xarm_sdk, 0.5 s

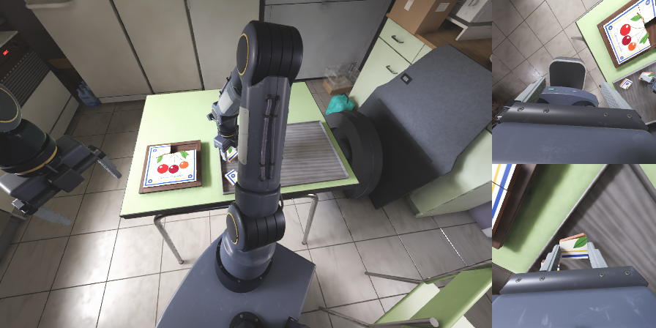R 309 -462 47, 0 0 -100, -14 -99 0, 52. L 373 -59 318, 0 0 -100, 0 -100 0, 110. Base. Head -60 55. Camera 7 -64 686, 28 -49 -82, -87 -49 0
right.set_servo_cartesian([309.2, -461.5, 46.6, 179.9, -0.2, -7.9])
right.set_gripper_position(402)
left.set_servo_cartesian([373.0, -58.7, 317.7, -179.9, 0.1, 0.0])
left.set_gripper_position(850)
base.move(0.0, 0.0, 0.0)
head.move(-60.3, 55.4)

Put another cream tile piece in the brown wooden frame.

right.set_servo_cartesian([360.3, -443.8, 72.6, 180.0, -0.2, 23.6])
right.set_gripper_position(320)
left.set_servo_cartesian([372.9, -58.6, 317.8, -180.0, 0.0, 0.0])
